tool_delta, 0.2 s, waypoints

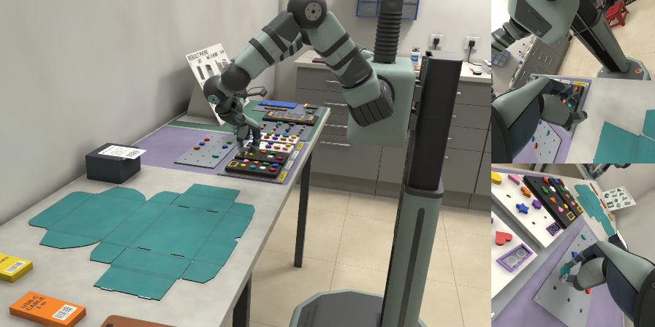R -14 515 1651, 0 100 0, -29 0 -96, 7, tips 13 25 104, 13 52 105, 6 37 55, -8 35 49. L 22 441 1235, 1 100 0, -73 0 -68, 21, tips 12 -23 105, 20 -56 105, 5 -56 106, -8 -34 55. Base. Camera 557, 1 36 93, 100 -4 0

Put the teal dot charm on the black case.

R529538498500500500493t501504499i501497499m500500502r500500501 L500500500500500500501t500500500i500500500m500500500r500500500 B500500500
